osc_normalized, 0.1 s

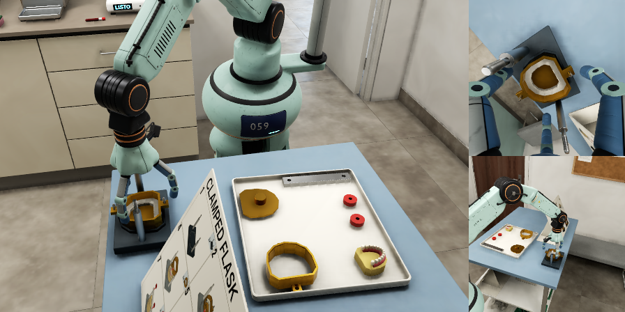R 441 -380 82, -1 0 -100, 88 47 0, 118, tips 0 -67 147, 58 33 147, -59 33 147. Base. Camera 1155 -324 693, -79 17 -59, 21 98 -1

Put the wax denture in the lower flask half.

[0.000, 0.000, 0.030, 0.000, 0.000, 0.000, -0.66, 0.000, 0.000, 0.000, 0.000, 0.000, 0.000, 0.000, 0.000, 0.000, 0.000, 0.000, 0.000]
